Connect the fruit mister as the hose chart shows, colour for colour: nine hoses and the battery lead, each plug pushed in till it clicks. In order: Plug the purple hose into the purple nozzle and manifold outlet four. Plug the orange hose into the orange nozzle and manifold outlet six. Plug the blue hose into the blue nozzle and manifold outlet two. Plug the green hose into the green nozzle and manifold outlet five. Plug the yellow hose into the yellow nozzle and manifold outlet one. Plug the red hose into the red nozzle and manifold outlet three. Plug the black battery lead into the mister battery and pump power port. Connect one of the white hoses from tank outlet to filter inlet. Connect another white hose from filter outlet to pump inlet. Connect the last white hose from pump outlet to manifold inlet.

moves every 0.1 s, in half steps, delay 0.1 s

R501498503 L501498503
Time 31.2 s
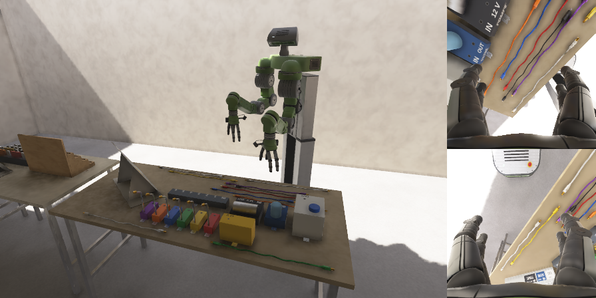C522 R511642659500600500523500403126t518426647i518574647m482574647r482426647e556607715 L556651568500600500478500597126t518574647i518426647m482426647r482574647e590615631

hold
hold
R503500502 L503498502
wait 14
R500500504501500503500 L504500500498502499500t500499500i500501500m500501500r500499500
R483504513508496510500t500506500i500494500m500494500r500506500 L517502487493512489500t500494500i500506500m500506500r500494500
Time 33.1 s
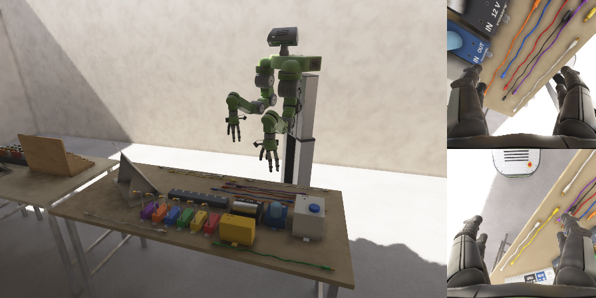C522 R511642659500600500523500403126t518426647i518574647m482574647r482426647e556607715 L556651567501600500478500598126t518574647i518426647m482426647r482574647e590615631

R462510519516490519500t500512500i500489500m500489500r500511500 L531506472487524478500t500488500i500512500m500512500r500488500
R444512527521486527500t500511500i500489500m500489500r500511500 L545506457484534469500t500489500i500512500m500512500r500488500
R429510532524484533500t500509499i500489499m500489499r500510499 L552504450482538464500t500491500i500511500m500511500r500489500
R414498534529480541500t500506500i500489500m500489500r500511500 L554494442482542461500t500494500i500511500m500511500r500489500
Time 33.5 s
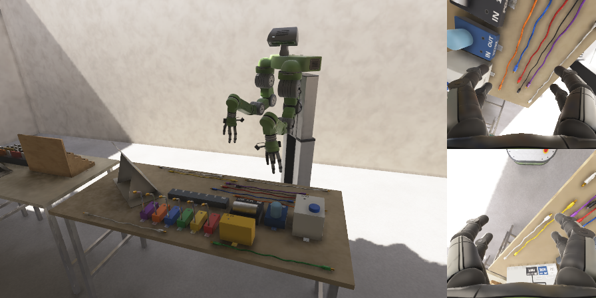C522 R501644663485598511529515405108t518438647i518562647m482562647r482438647e555608714 L563652560516598490497511599107t518562647i518439647m482439647r482561647e589616630

R403486532532476548500t500505500i500489500m500489500r500511500 L555486437481546458500t500495500i500511500m500511500r500489500
R403472525534474551500t500505500i500488500m500488500r500512500 L551476435480546455500t500495500i500511500m500511500r500489500
R405458517534472551500t500507500i500489498m500489498r500511498 L546468436481546454500t500493500i500511497m500511497r500489497
R410446506534470551500t500508500i500489493m500489493r500511493 L538460437482544452500t500492500i500511493m500511493r500489493e497502501
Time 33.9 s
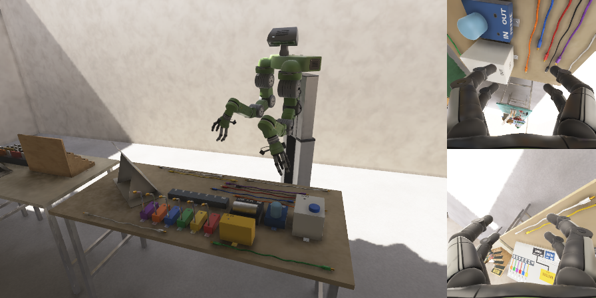C522 R478639669448581528534550420084t518446647i518546646m482546646r482453646e554613711 L576648545540585467537517591084t518554647i518454646m482454646r482546646e588618628

R413438496533468553500t500509500i500488487m500488487r500512487 L531454437484544450500t500491500i500512487m500512487r500488487
R423430484532466552500t500509497i500488486m500488486r500512486 L522450441486544449500t500491497i500512487m500512487r500488487
R431424475533466550500t500509494i500489491m500489491r500511491e504512498 L516446442486542449500t500491494i500511491m500511491r500489491
R443422463534464549500t500509491i500489496m500489496r500511496e504506498 L510442445487540448500t500491490i500511496m500511496r500489496
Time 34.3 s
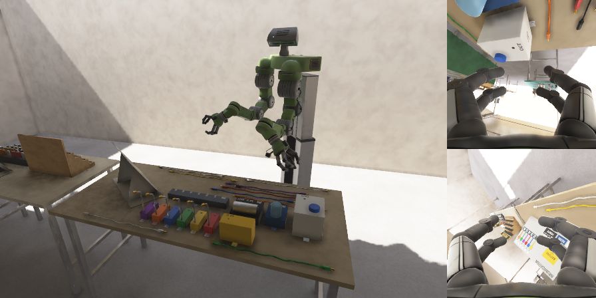C522 R460624666418550528528577443056t518458644i518531632m482531632r482469632e554616709 L581637531554564446567506574056t518542644i518469632m482469632r482531632e587618627

R454422453534462549500t500511488i500490499m500490499r500510499e506510501 L503438448488540446500t500490487i500509499m500509499r500491499
R465420441534460549500t500511489i500494499m500494499r500506499e504516500 L495436450489540444500t500490489i500506499m500506499r500494499e499504502
R475422433533460546500t500508493i500496499m500496499r500504499 L489436453489538444500t500491494i500504499m500504499r500496499e501502503
R488426423534460544500t500506498 L479434457489536444500t500493499
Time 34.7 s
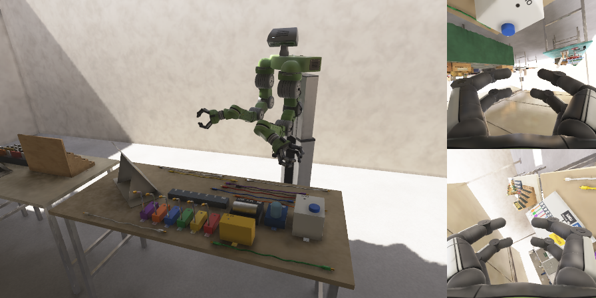C522 R451608654402516512511594469034t518472631i518522631m482522631r482478631e554618708 L580624519556539427582480553035t518529631i518478631m482478631r482522631e587619627

R499432417535458542500t500505500i500499500m500499500r500501500 L472434462490534443500t500495500i500501500m500501500r500499500
R510440410535456542500t500505500 L464434466490534443500t500495500
R521448408534456540500t500504499i500499499m500499499r500501499 L459438471490534443500t500495499i500502499m500502499r500498499
R533460403537456539500t500506498i500494497m500494497r500506497 L454442476489532442500t500494498i500507497m500507497r500493497
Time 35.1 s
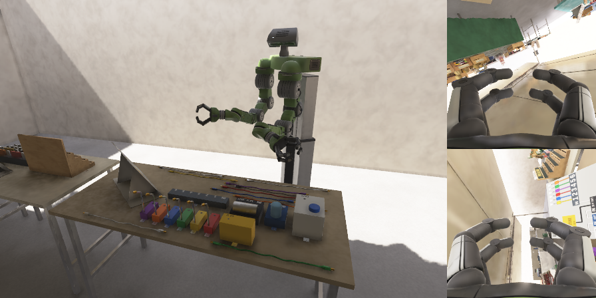C522 R452595634402488484489599494027t518477630i518521630m482521630r482479630e555620708 L573611511547513413578449535027t518522631i518479630m482479630r482521630e586619627

R543470402538454537500t500501500i500498500m500498500r500502500 L449444480490530440500t500499499i500502499m500502499r500498499
R550484402540454534500t500500501i500502501m500502501r500499501 L442448484490528440500t500501500i500498501m500498501r500502501
R558496404540454534500 L437450488488528439500t500502501
R565508408540454531500 L434456493488526439500
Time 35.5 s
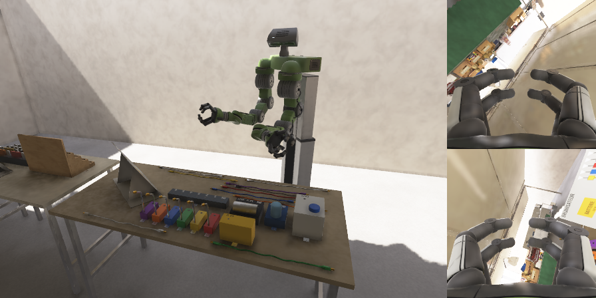C522 R463590613417475450463592514025t518479631i518520630m482520630r482480630e555621708 L560599506530490405556421526025t518521630i518480630m482480630r482520630e586620627

R572522413542454528500 L431462498488526439500
R575534419544454527500 L428468503488526439500e502496504
R580544427544454527500 L426474506486524438500
R581558437544454527500 L424478510484524438500
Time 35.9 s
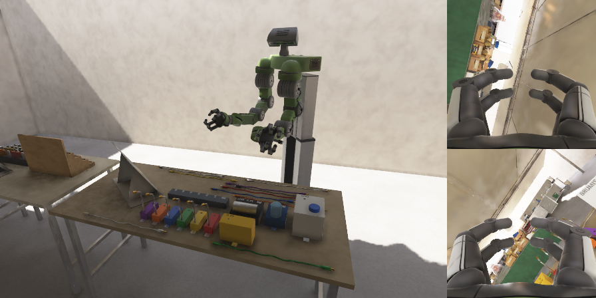C522 R478597594442480421441576525026t518479631i518521630m482521630r482479630e556615709 L544592506505474403521406526026t518521630i518479630m482479630r482521630e586619628

R582570447545456525500 L422488513484522438500
R579578459549456523500 L421492518484522438500
R579584471551458520500e497462498 L422498520484522438500
R577594486551458520500e497492498 L423506526484522438500
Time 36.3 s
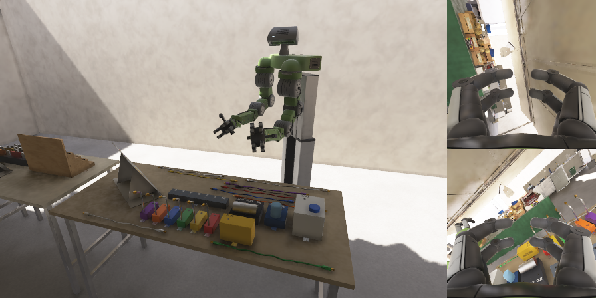C522 R495613584470502405421555527026t518479631i518521630m482521630r482479630e556607709 L527591508478468408484408536026t518521630i518479630m482479630r482521630e586620628

R569598498554460519500e495508497 L426510530481522439500
R565602512554462519500e495508497 L427518531480524441500e500506500
R560604525555464517500 L429526532480524441500
R552606541555464517500 L434532535480522441500
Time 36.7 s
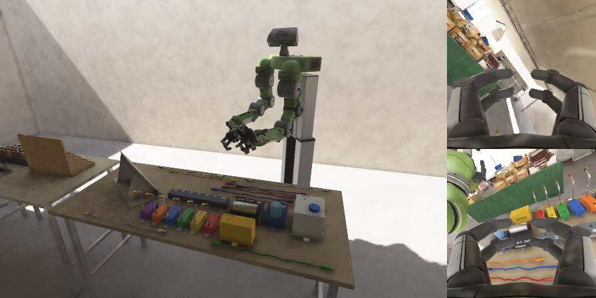C522 R509636586492536407408534521026t518479631i518521630m482521630r482479630e556608709 L510595514451472418454428552026t518521630i518479630m482479630r482521630e586621628

R545604553556466515500e497502498 L439536538478522440500e499520497
R536602568556468515500e497510501 L443542540478524440500
R527592582556468515500 L445544544477526442500
R516580594556468515500 L455552543476526443500
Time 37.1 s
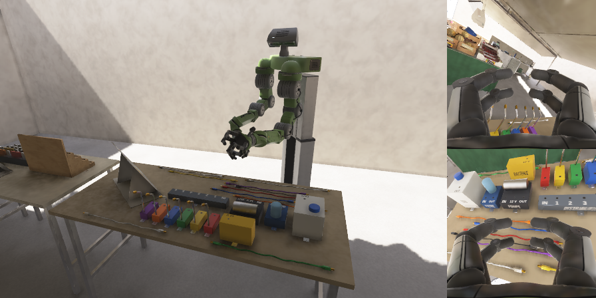C522 R517658599505568427402517509026t518479631i518521630m482521630r482479630e556609710 L497605522430486430440460569026t518521630i518479630m482479630r482521630e586624628

R508570598557470514500 L461558544475526445500
R502560600559472515500 L467562543475528445500
R499552598561474516500 L471566543476528443500
R496544591561474516500 L481568542476528443500
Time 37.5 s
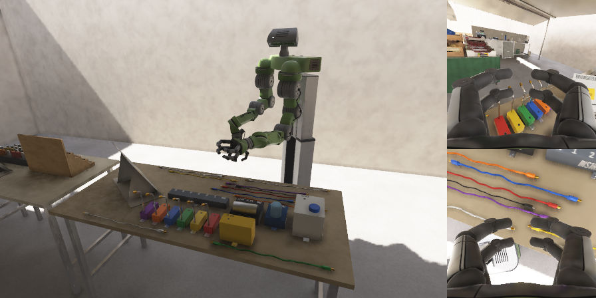C522 R518672620507592461400505493026t518479631i518521630m482521630r482479630e555605709 L489618531416506446446498584026t518521630i518479630m482479630r482521630e586626627

R495540586556476515500 L487572544476528443500
R494532576548480513500 L496574545477530446500
R495526565540484511500 L502570543479530450500
R497514540524490507500 L504544528486520468500
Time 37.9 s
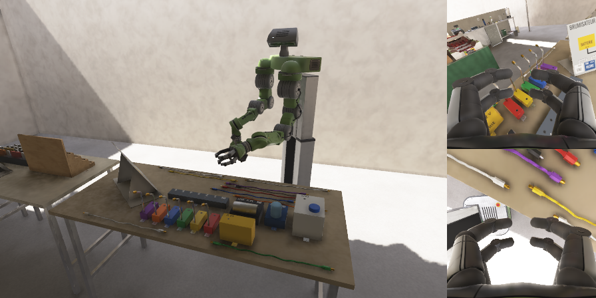C522 R516680637501600495402500479026t518479631i518521630m482521630r482479630e554604705 L487635540414531460469530590026t518521630i518479630m482479630r482521630e586626627

L503514511
L502498504499502497500
hold
hold
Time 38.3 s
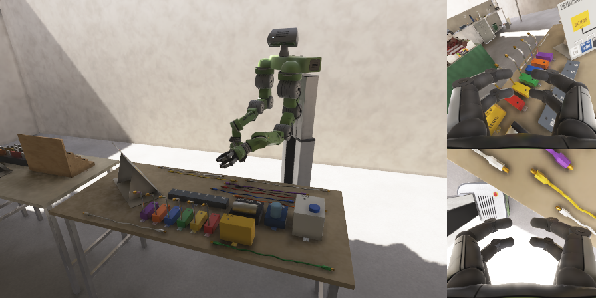C522 R515680639500600499403500477026t518479631i518521630m482521630r482479630e554603705 L488637541414535463474534591026t518521630i518479630m482479630r482521630e586625627

L502498501
hold
R502498504
R504498505
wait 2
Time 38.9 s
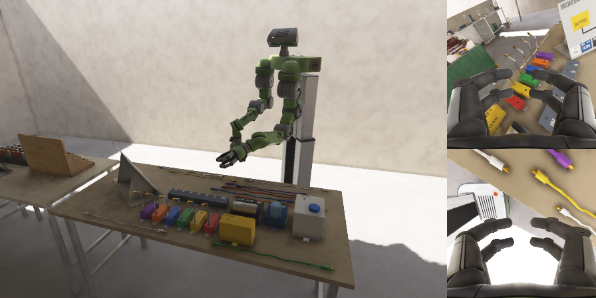C522 R516680639500600499403500477026t518479631i518521630m482521630r482479630e554603705 L488637541414535463474534591026t518521630i518479630m482479630r482521630e586625627

hold
R499504513508498502500e499506495 L509532520492514479500
R500508523514496504500e499514495 L520564536483528459500e498500499
R500506519511496502500e500512496 L533580541479536450500
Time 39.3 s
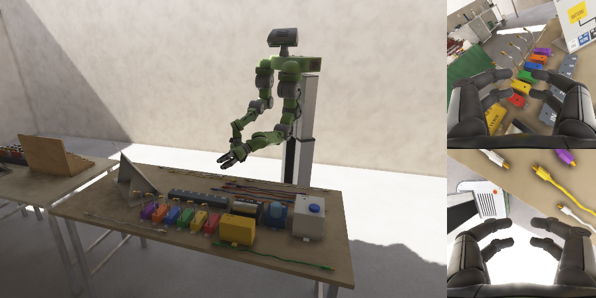C522 R515681641499600504403500476026t518479631i518521630m482521630r482479630e554605705 L489644545417545468488541590026t518521630i518479630m482479630r482521630e586626627

L543576538480538448500
L552570534480536448500
L559564534480536448500
L566558531483538447500
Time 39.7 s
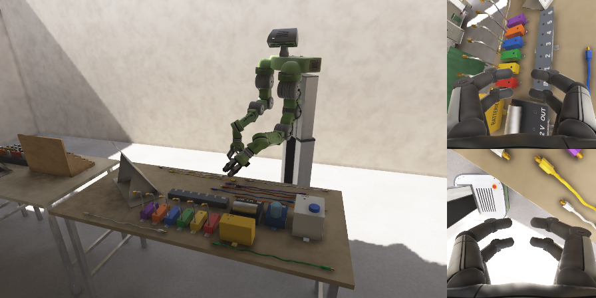C522 R515681642498600506403500475026t518479631i518521630m482521630r482479630e554605704 L498658551429567479523551583026t518521630i518479630m482479630r482521630e587625627

L566550526487540448500
L568546523490542447500
L567540520492544448500
L568538518493544449500
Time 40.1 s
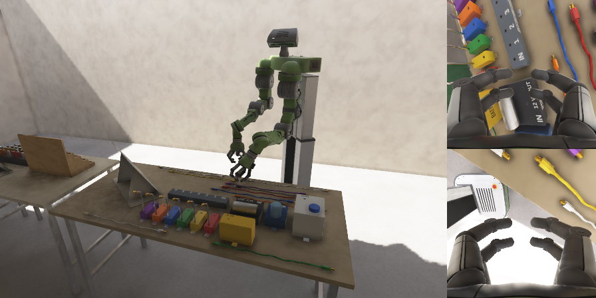C522 R515681642498600506403500475026t518479631i518521630m482521630r482479630e554605704 L515671557456589490567540562026t518521630i518479630m482479630r482521630e586623626

L567534517493542449500
L567532517494540452500
L561528516495538455500
L554526514494534459500
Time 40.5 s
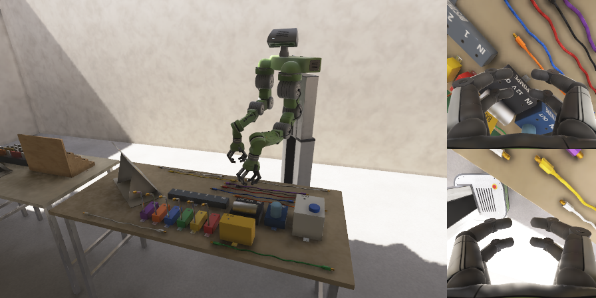C522 R515681642498600506403500475026t518479631i518521630m482521630r482479630e554605704 L529678560486599495592515537026t518521630i518479630m482479630r482521630e584622625

L547522512495528466500
L530512509496516479500
hold
hold
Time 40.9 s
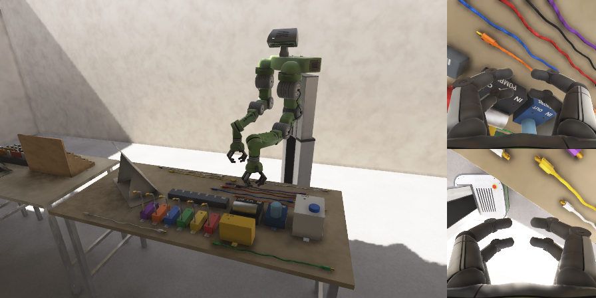C522 R515681642498600506403500475026t518479631i518521630m482521630r482479630e554605704 L536681562501600493597501524026t518521630i518479630m482479630r482521630e584623626

hold
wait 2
L502498504
hold
hold
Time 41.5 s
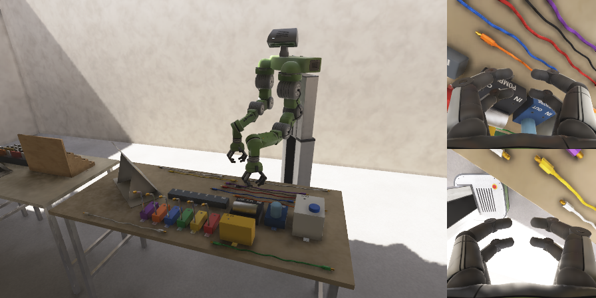C522 R515681642498600506403500475026t518479631i518521630m482521630r482479630e554605704 L536681562501600493597500525026t518521630i518479630m482479630r482521630e584623626

L501496503
hold
hold
B502498505
B504496513
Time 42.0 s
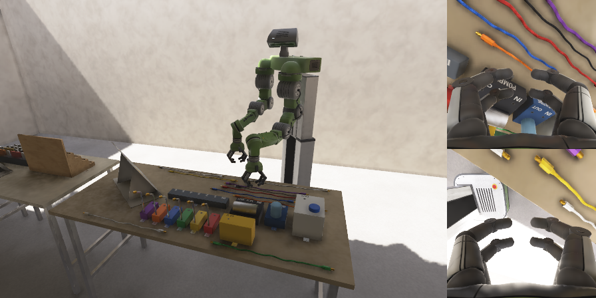C522 R515681642498600506403500475026t518479631i518521630m482521630r482479630e554605704 L536681562501600493597500525026t518521630i518479630m482479630r482521630e584623626

B508492523
B511489533
B514486542
B517484551
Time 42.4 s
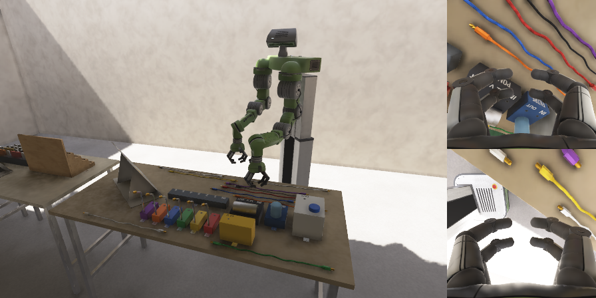C522 R515681638498600506405500468026t518479631i518521630m482521630r482479630e548605703 L541681560502600493595500532026t518521630i518479630m482479630r482521630e585623627

B520481558
B523479566
B524478571
B526477576
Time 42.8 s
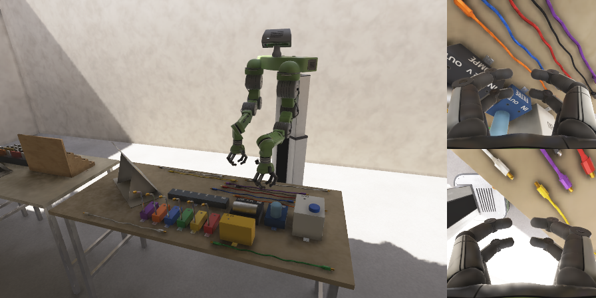C522 R515681631497600506411500454026t518479631i518521630m482521630r482479630e539605700 L553681557503600494589500546026t518521630i518479630m482479630r482521630e585623630

B528475580
B529474583
B529474585
B529474585
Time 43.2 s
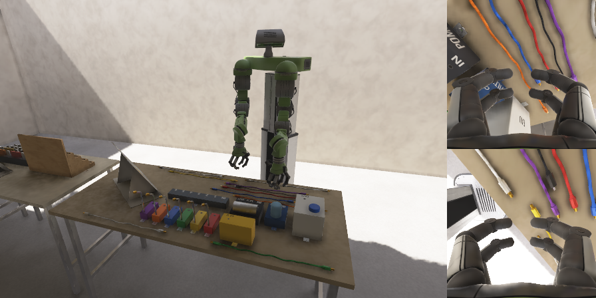C522 R518681619496600505424500435026t518479631i518521630m482521630r482479630e525605692 L571681556504600494576500565026t518521630i518479630m482479630r482521630e586623634

B529474584
B529474582
B527475579
B526477575
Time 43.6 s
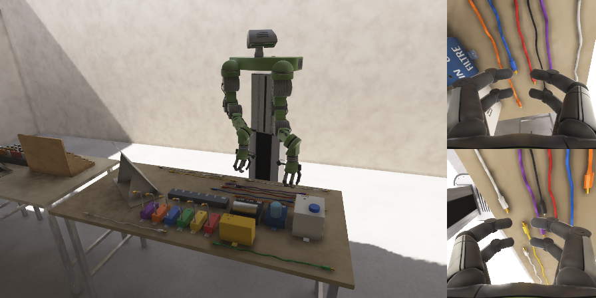C522 R524681606495600504444500417026t518479631i518521630m482521630r482479630e510605677 L592681560506600496556500583026t518521630i518479630m482479630r482521630e586623640

B524478569
B521480562
B518482556
B516485548
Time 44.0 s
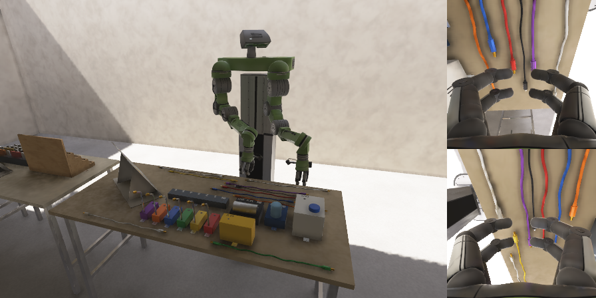C522 R530681599494600503461500408026t518479631i518521630m482521630r482479630e503605666 L606681567506600497539500592026t518521630i518479630m482479630r482521630e584623644

B513488539
B510491529
B507493519
B503496510
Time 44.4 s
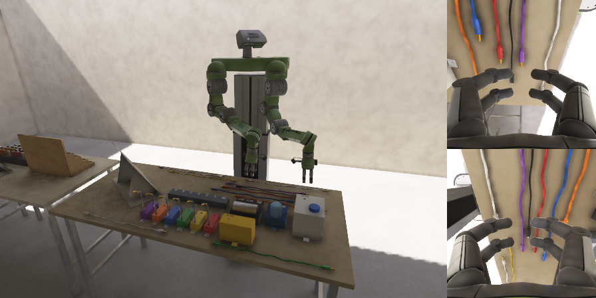C522 R534681595494600502471500404026t518479631i518521630m482521630r482479630e501605660 L613681571507600498529500596026t518521630i518479630m482479630r482521630e583623645

hold
hold
hold
hold
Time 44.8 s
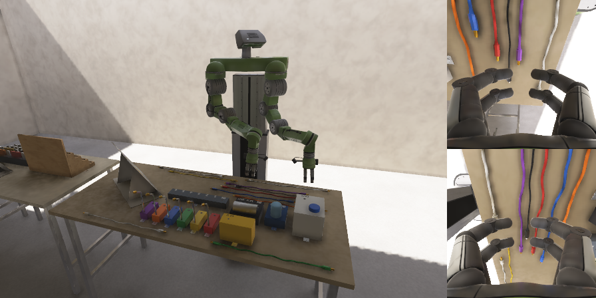C522 R535681595494600502472500404026t518479631i518521630m482521630r482479630e501605660 L614681572507600498528500596026t518521630i518479630m482479630r482521630e583623646

hold
hold
hold
hold
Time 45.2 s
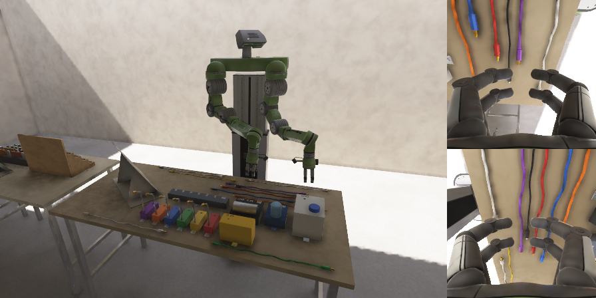C522 R535681595494600502472500404026t518479631i518521630m482521630r482479630e501605660 L614681572507600498528500596026t518521630i518479630m482479630r482521630e583623646

L488518504e498496503
L475540506500502500500
L464562509500504500500
L460574508500504500500
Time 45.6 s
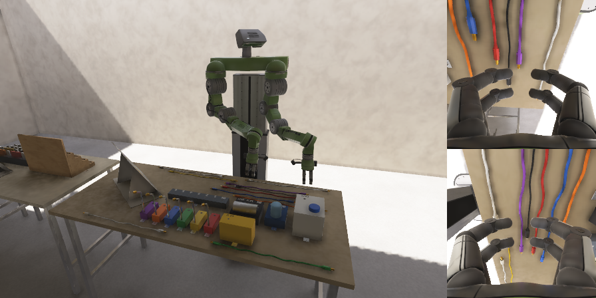C522 R535681595494600502472500404026t518479631i518521630m482521630r482479630e501605660 L611687572507600498529500596026t518521630i518479630m482479630r482521630e582624647

L463574508500504500500
L471566506t500496500i500502500m500502500r500498500
L482550506t500494500i500505500m500505500r500495500
L492534505
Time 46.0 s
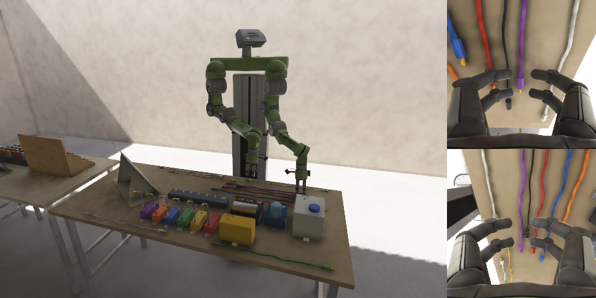C522 R535681595494600502472500404026t518479631i518521630m482521630r482479630e501605660 L604702573506600499531499595023t518519630i518480630m482480630r482520630e581628648

L496516502t500496500i500505500m500505500r500495500
Li500505500m500505500r500495500
Lt500498500i500505500m500505500r500495500
Lt500497500i500505500m500505500r500495500
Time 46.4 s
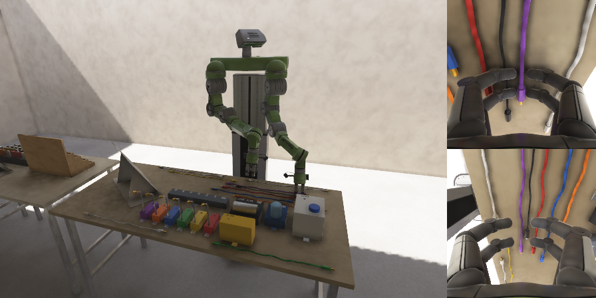C522 R535681595494600502472500404026t518479631i518521630m482521630r482479630e501605660 L603705573506600498531500595013t518514631i518485630m482485630r482515630e581628648

Lt500497500i500505500m500499500r500501500
Lt500496500i500505500
Lt500496500i500505500r500501499
Lt500496500i500505500
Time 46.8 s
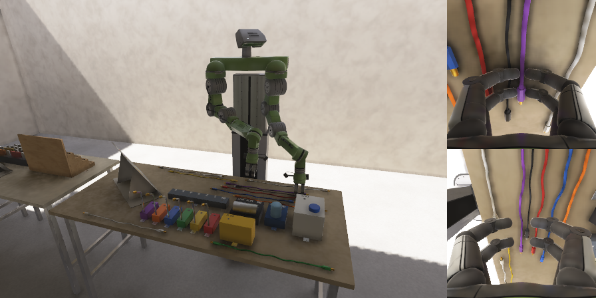C522 R535681595494600502472500404026t518479631i518521630m482521630r482479630e501605660 L603705573506600498531500595004t518511631i518490631m482486631r482514631e581628648

L501500503t500496500i500503500
Lt500495499i500500499
Lt500496497i500507496m500506497r500494497
Lt500489492i500519488m500517490r500483491
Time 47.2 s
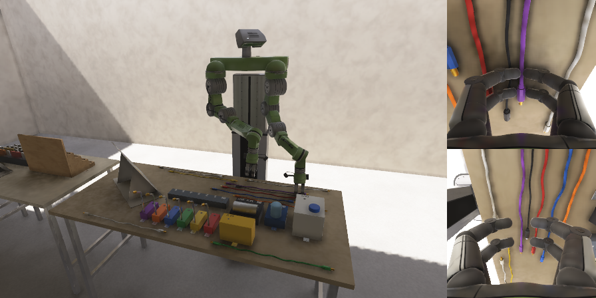C522 R535681595494600502472500404026t518479631i518521630m482521630r482479630e501605660 L603705573506600498531500595002t518509632i518490632m482485631r482514630e581628648

Lt500484486i500528479m500526482r500475482
Lt500482484i500529476m500527480r500474480
Lt500482485i500528477r500474481
hold
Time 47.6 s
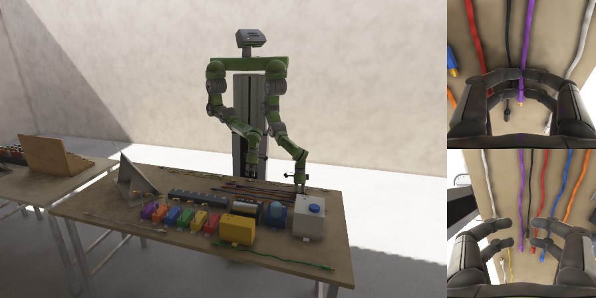C522 R535681595494600502472500404026t518479631i518521630m482521630r482479630e501605660 L604705573506600498531500595000t518508630i518492630m482487630r482512629e581628648

Li500528478
hold
hold
R496502502 L515490495
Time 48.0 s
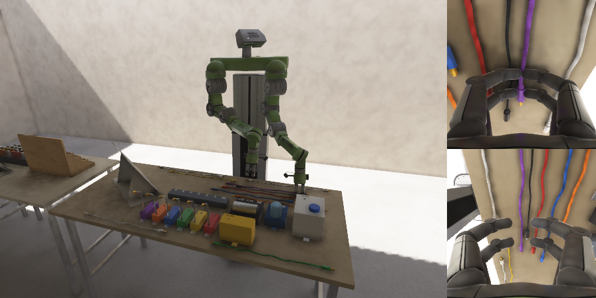C522 R535681595494600502472500404026t518479631i518521630m482521630r482479630e501605660 L604705573506600498531500595000t519507630i518492630m482487630r482512629e581628648

R492504505 L535480489
R490504505500502500500 L555472479
R490504505 L567472475
R491506504500502500500 L578478472
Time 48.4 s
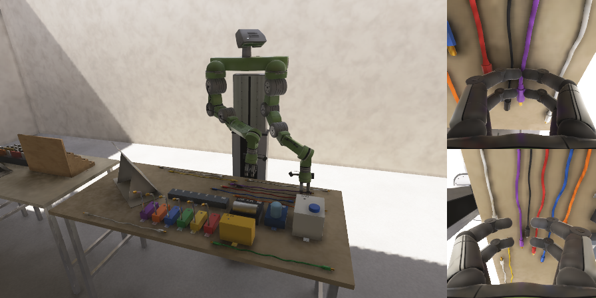C522 R533682595494600502471500404026t518479631i518521630m482521630r482479630e500605661 L614701569506600498531500595000t519508630i518493630m482487630r482512629e584627643

R491506504500502500500 L582486473
R490504505500502500500 L577492474
R491504504500502500500 L566496480
R491504504 L551496486498500499500
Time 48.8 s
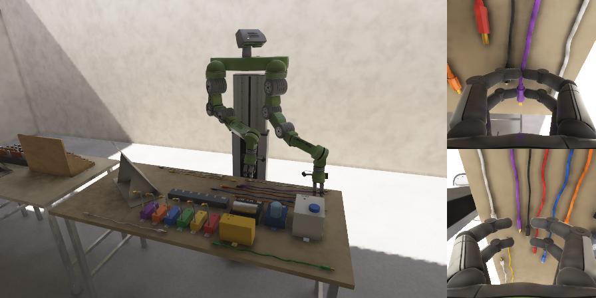C522 R532684596494600502470500405026t518479631i518521630m482521630r482479630e499606661 L630699564506600498531500595000t519508630i518493630m482487630r482512629e592625633

R492502505 L536496491
L519496495
hold
hold
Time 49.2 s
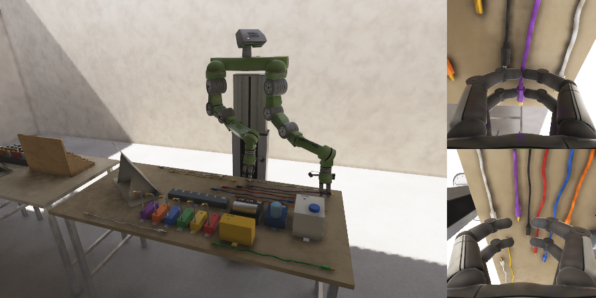C522 R531684596494600502470500405026t518479631i518521630m482521630r482479630e499606662 L635699562506600498531500595000t519508630i518493630m482487630r482512629e595624630

hold
R508516502
R517536503
R524556503499498502500
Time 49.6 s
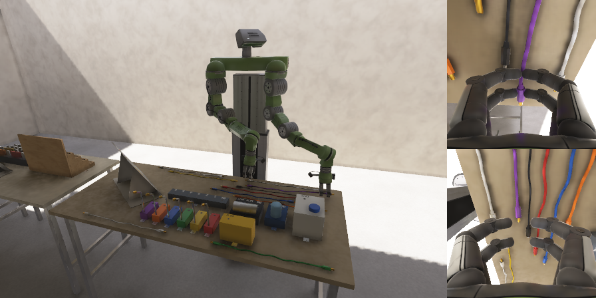C522 R532688596494600502470500405026t518479631i518521630m482521630r482479630e500607661 L635699562506600498531500595000t519508630i518493630m482487630r482512629e595624631

R527566502499496502500
R524566503
R520558503498498499500t500503500i500498500m500498500r500502500
R511544505t500506500i500495500m500495500r500505500
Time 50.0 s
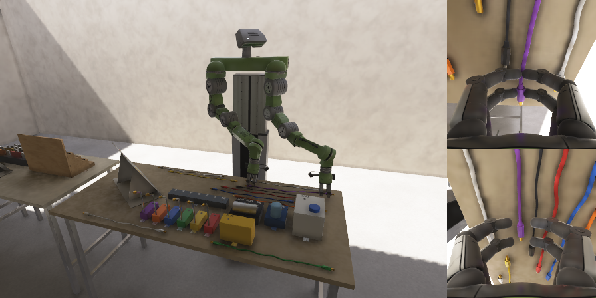C522 R538701596493600502472500404025t518480631i518521630m482521630r482480630e504612657 L635699562506600498531500595000t519508630i518493630m482487630r482512629e595624631

R502532504t500505500
R499516502t500504500i500495500m500495500r500505500
Ri500495500m500495500r500505500
R498502503m500495500r500505500
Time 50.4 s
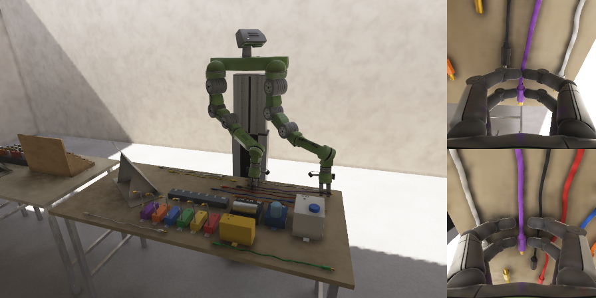C522 R538705596493600502472500404015t518485630i518516630m482516630r482485630e505613656 L635699562506600498531500595000t519508630i518493630m482487630r482512629e595624631

Rt500502500i500496500m500495500r500505500
Rt500503500i500496500m500501500r500499500
Rt500503501i500496501m500501500
Rt500503501i500496501
